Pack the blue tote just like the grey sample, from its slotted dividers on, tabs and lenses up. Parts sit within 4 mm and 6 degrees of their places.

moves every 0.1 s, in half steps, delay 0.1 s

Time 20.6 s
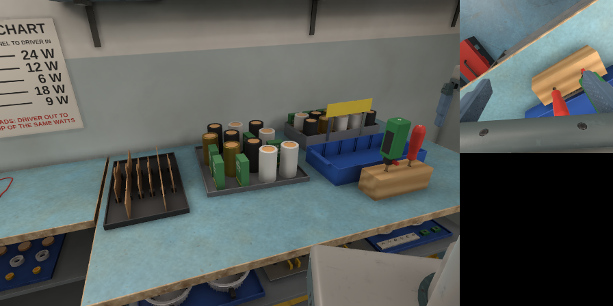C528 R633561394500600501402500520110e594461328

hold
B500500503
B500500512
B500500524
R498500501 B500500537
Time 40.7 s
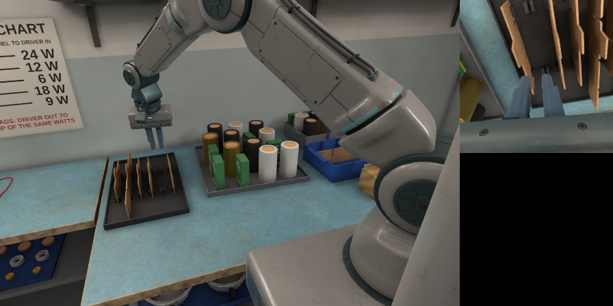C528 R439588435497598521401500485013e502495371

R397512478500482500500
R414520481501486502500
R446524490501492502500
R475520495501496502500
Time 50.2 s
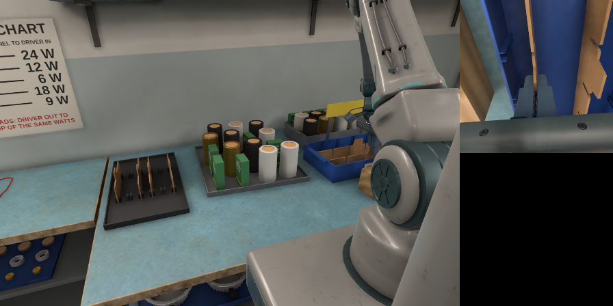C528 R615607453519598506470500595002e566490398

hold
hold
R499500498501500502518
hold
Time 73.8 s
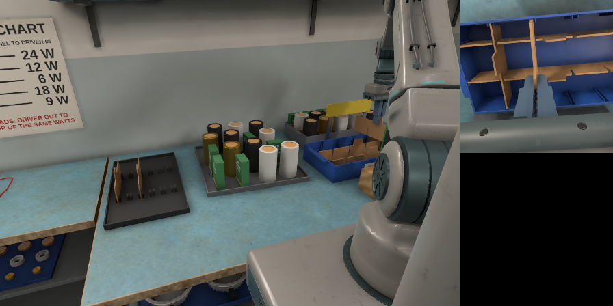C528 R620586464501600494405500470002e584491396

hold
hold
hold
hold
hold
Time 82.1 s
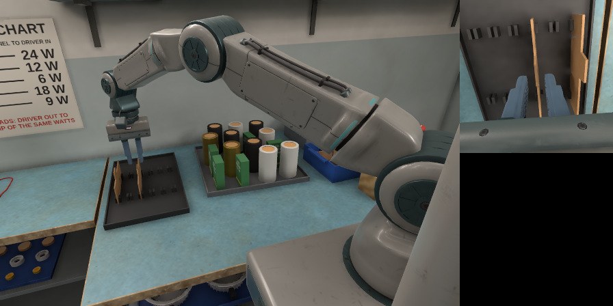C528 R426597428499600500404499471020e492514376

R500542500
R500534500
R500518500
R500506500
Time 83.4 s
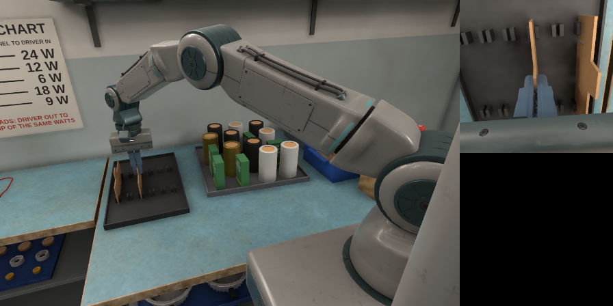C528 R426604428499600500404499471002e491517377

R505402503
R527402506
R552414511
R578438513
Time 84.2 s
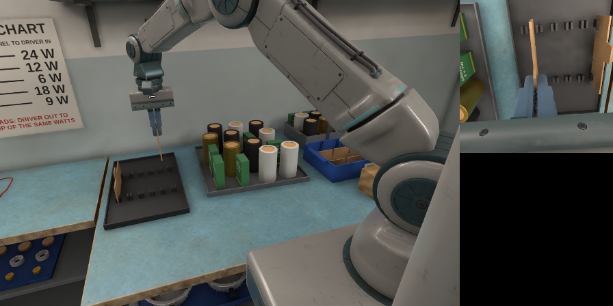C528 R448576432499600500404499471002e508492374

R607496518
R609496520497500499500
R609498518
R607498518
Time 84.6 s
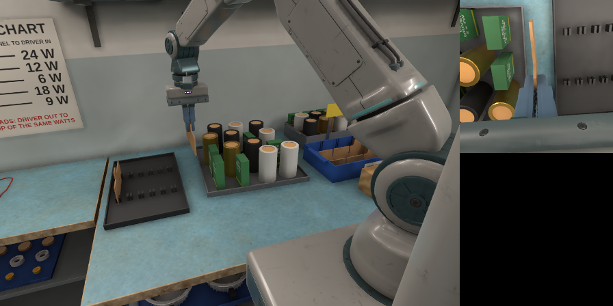C528 R471575436499600499404499471002e519482373

R607496518
R607496518
R607498518497500499500
R607498518
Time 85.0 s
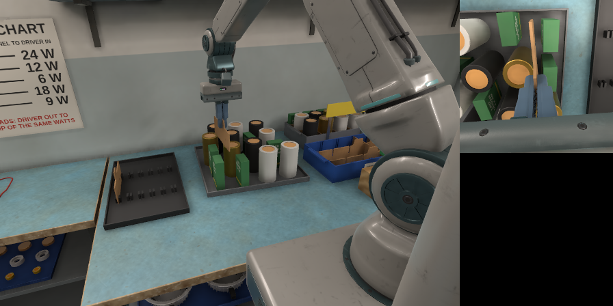C528 R494575440499600498404499471002e530476372

R607498518
R609496518499500498500
R609496518
R607498518497500499500
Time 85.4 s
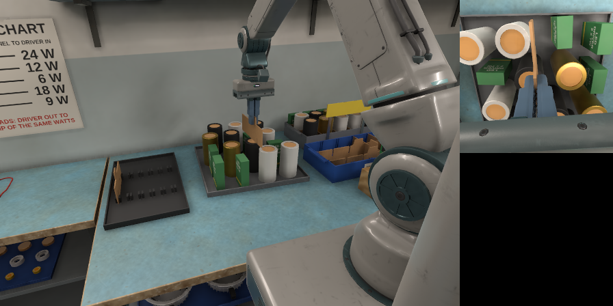C528 R518574444500600497404499471002e540473373

R607498518
R607498518
R607498518
R607498518
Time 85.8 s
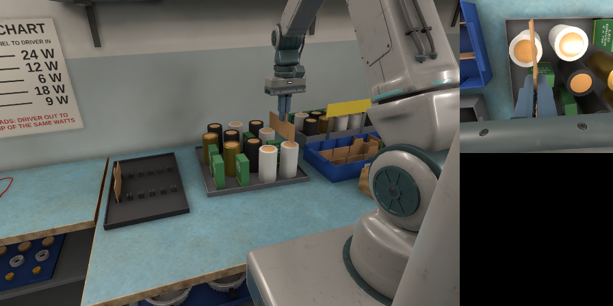C528 R541574448501600496404499471002e549472375

R609498518497498499500
R609498518
R607498518
R607498518e532514521
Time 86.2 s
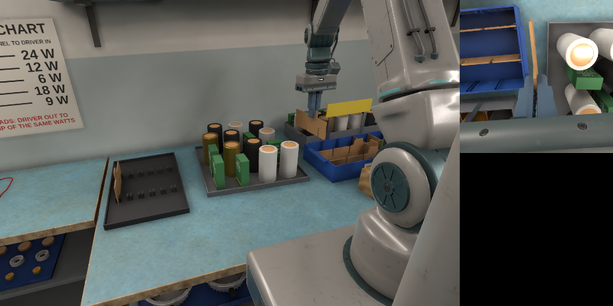C528 R565573452501600495405499470002e557473379

R607500518
R605508519
R604520517499500498500
R590542513
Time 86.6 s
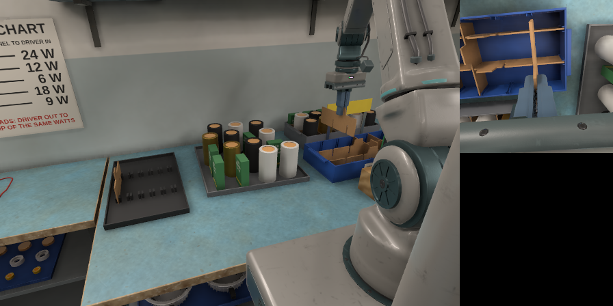C528 R588574456501600495405500470002e566477384

R571560511
R540558508
R516546503
R502524499
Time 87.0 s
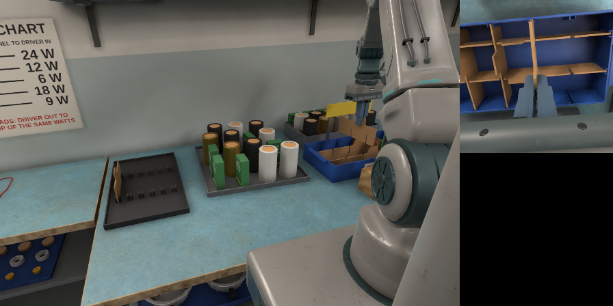C528 R603585459502600494405500470002e573484392

hold
hold
R500500500
hold
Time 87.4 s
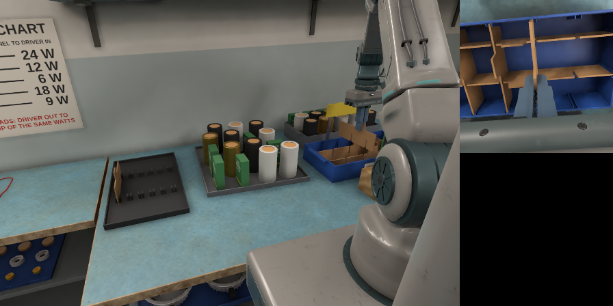C528 R604588459502600495405500470002e573485393

R502506499
R501512497
R499514498498498501500
R499512498
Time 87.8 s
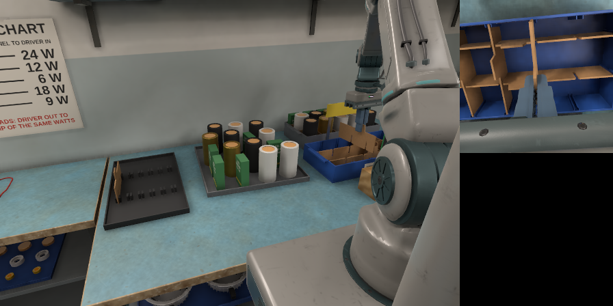C528 R604589459502600494405500470002e574486393

R500510500500500500500
R499508503
R499508503
R499508503
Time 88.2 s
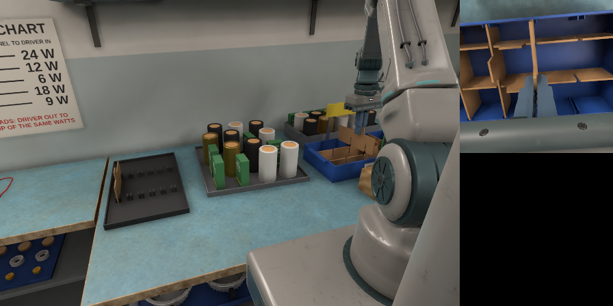C528 R604591459502600494405500469002e574487394

R500508500
R500508500503500501500
R501510497505500503500
R501508496507500502500
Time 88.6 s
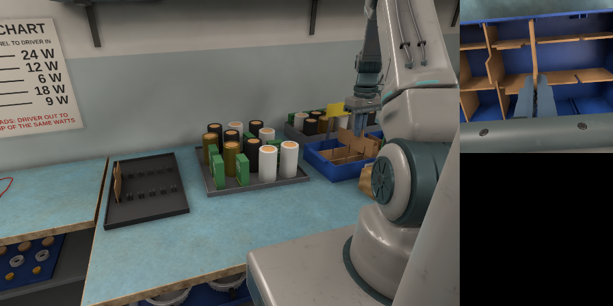C528 R604594459501600495405500469002e574488395

hold
hold
hold
R501510497503500501500
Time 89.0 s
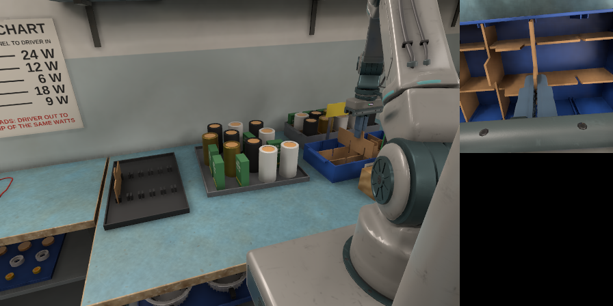C528 R604594458501600498405500469002e575487394

R501522496504500501500
R501534497503500501500
R501540497
R502538499
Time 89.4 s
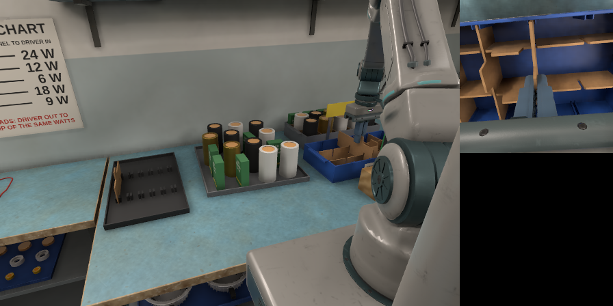C528 R604600458500600500405500469002e576488395

R499530498
R500522500
R500516500
R500508500
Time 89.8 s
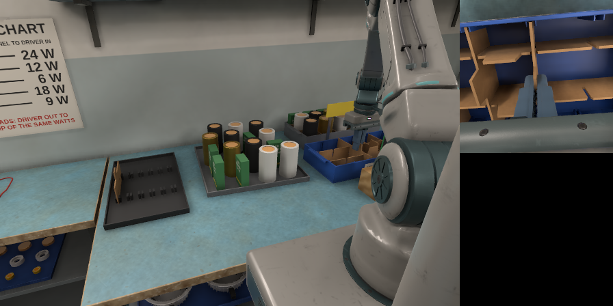C528 R604606458500600499405500469002e577491397

hold
hold
hold
R500500500500500500518
hold
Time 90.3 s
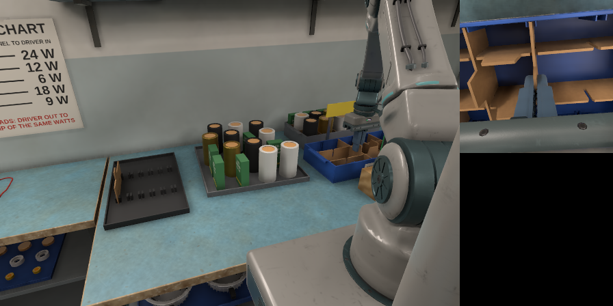C528 R604606458500600499405500469002e577491398

hold
hold
R500496500
R500474500
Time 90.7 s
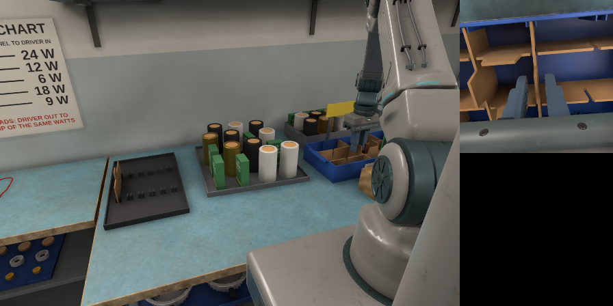C528 R604606458500600499405500469020e577491398

R500450500
R496428499
R485418499
R456428493
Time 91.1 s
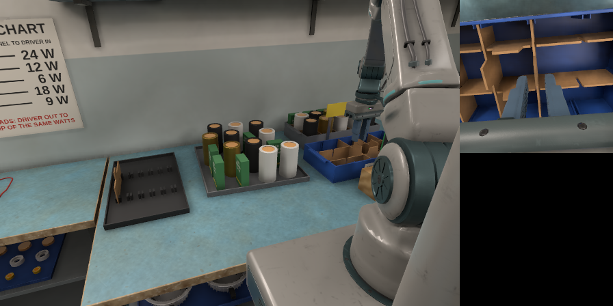C528 R603594458500600500405500469020e576487394

R427450488
R405474484502500499500
R395490481
R391498480
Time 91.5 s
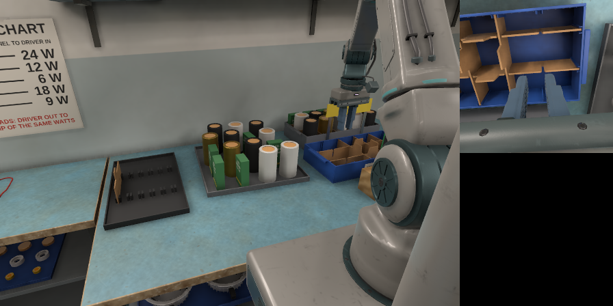C528 R587585455500600501405500470020e568479386

R391502482501500502500
R391504480
R391506480
R391506480503500501500
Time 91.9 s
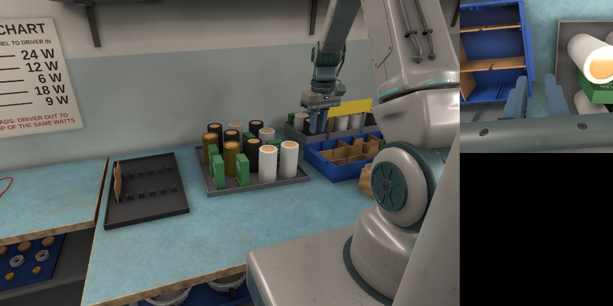C528 R563586451499600501405500470020e558475381

R391506482e448496483
R393504482
R391504480502502499500
R391504480
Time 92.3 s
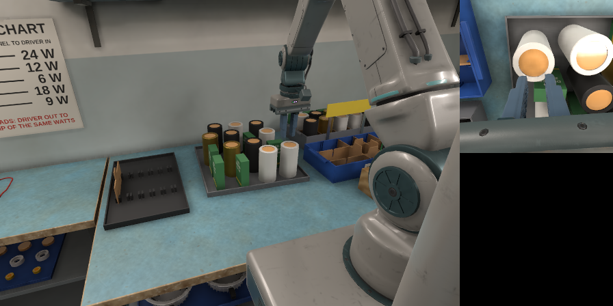C528 R539587447499600503405500470020e547474378

R391504480503500501500
R391506482
R391506482503500501500
R391506480
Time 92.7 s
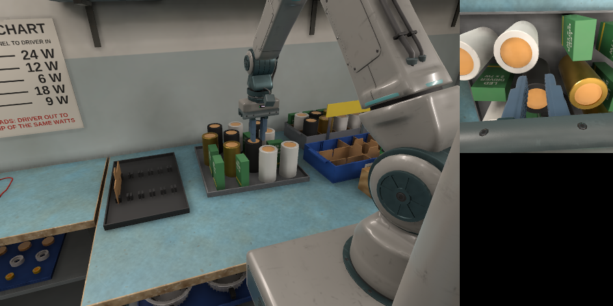C528 R515588442499600504404500470020e537475375

R393506480
R393504482503500501500
R391504482
R391506480503500501500
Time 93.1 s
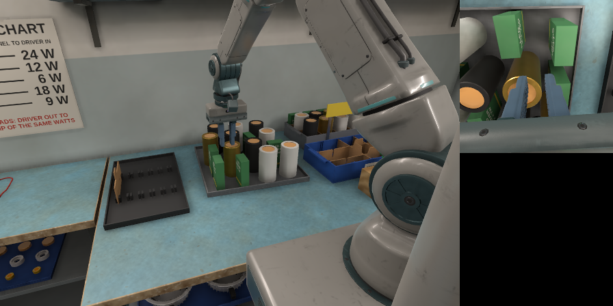C528 R492589438498600506404500471020e526479373

R391506480
R391506480503500501500
R391506482
R393506482503500501500
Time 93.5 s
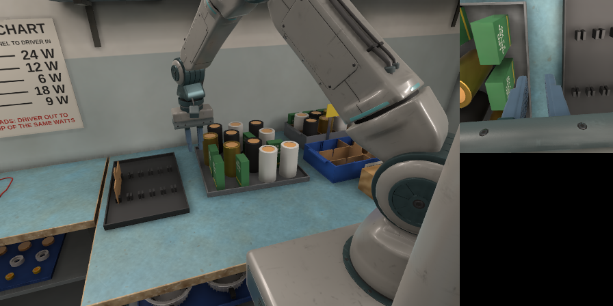C528 R468590434498600507404500471020e515485371

R393506482
R391504480
R391506480503500501500
R391506482
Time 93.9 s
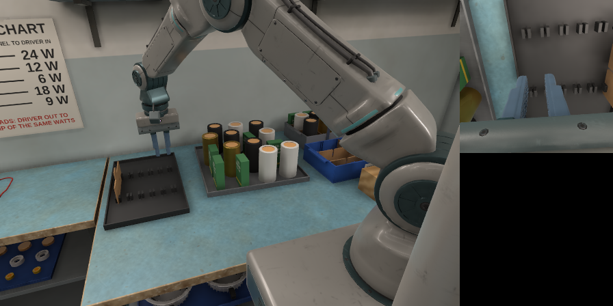C528 R444591430498600508404500471020e503494370

R393506482
R393506482
R398506482503500501500
R419504484
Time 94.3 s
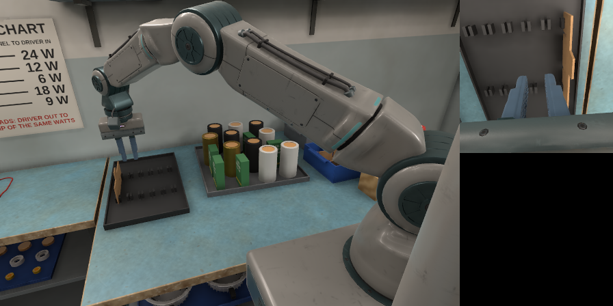C528 R421592426498600509404501471020e491510369

R446502490
R475500495
hold
hold
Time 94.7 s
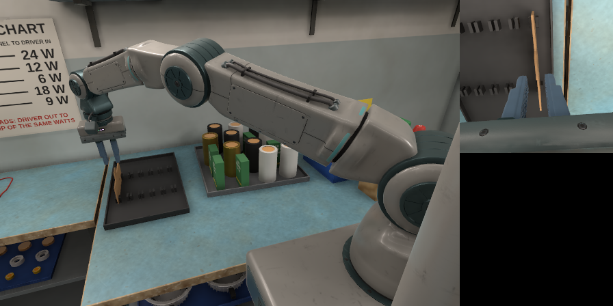C528 R411593424498599510404501471020e484523370

R501498502
hold
R500502500
R500514500
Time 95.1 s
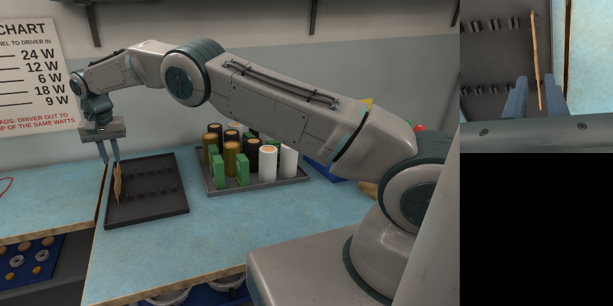C528 R411593424497599510404500471020e485523370

R501528502
R501542502
R501548502
R500544500
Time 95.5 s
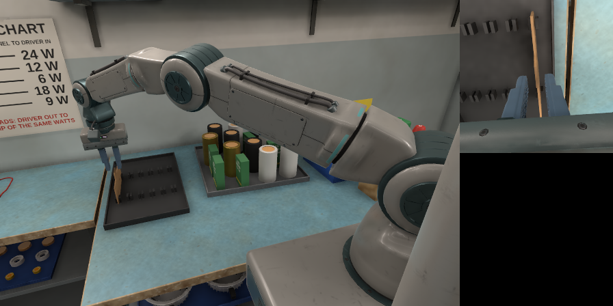C528 R411600424497599510404500471020e484525370

R500532500
R502518499
hold
R500500500
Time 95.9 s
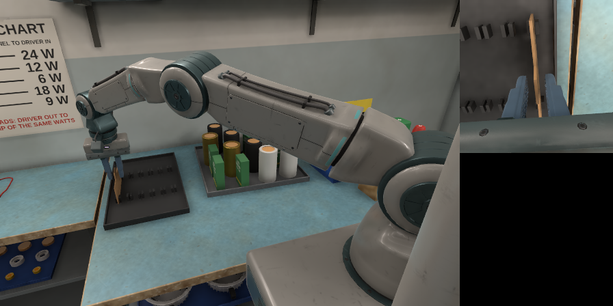C528 R411606424497599510404500471020e483529371

hold
R500500500501500502480
hold
hold
hold
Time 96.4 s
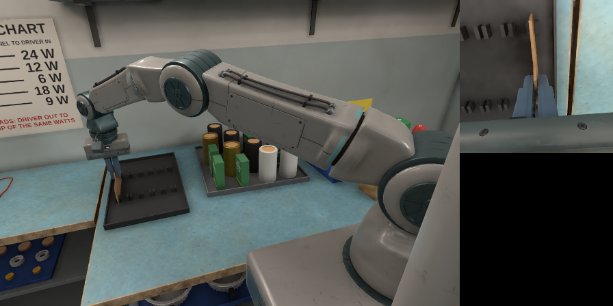C528 R411606424496599510404499471002e483528371

R500488500
R500464500
R500434500
R503410501
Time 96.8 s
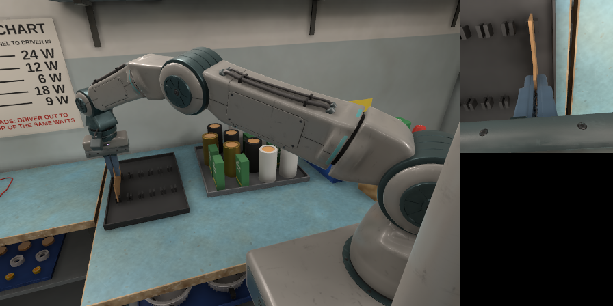C528 R410603424496599510404500471002e484526370

R516400503
R538406507
R562424512497500499500
R586448514
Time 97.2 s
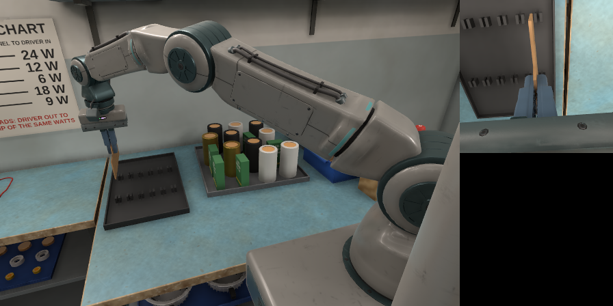C528 R414583425496599511404499471002e488514369

R600472518e554410485
R607486518
R606494516
R607496518
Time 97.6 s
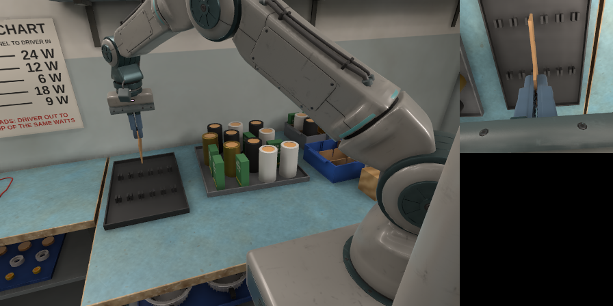C528 R435575428496599509404499471002e500495367

R609496518497500499500
R609496518
R607496518
R606496516
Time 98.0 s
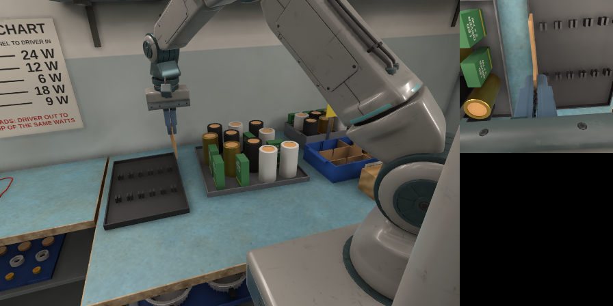C528 R458575432496600509404499471002e513483366

R606496516497500499500
R607496518
R607496518
R606496516
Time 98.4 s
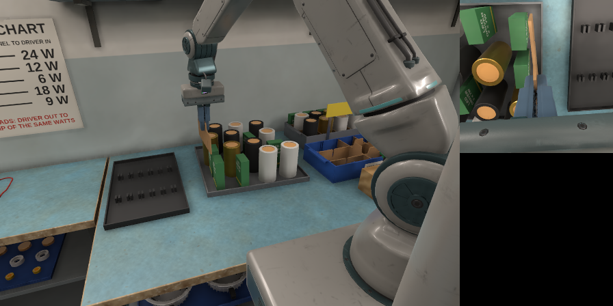C528 R482574436497600508404499471002e524476366

R607496518499500498500
R609498518497500499500
R609498518
R607496518
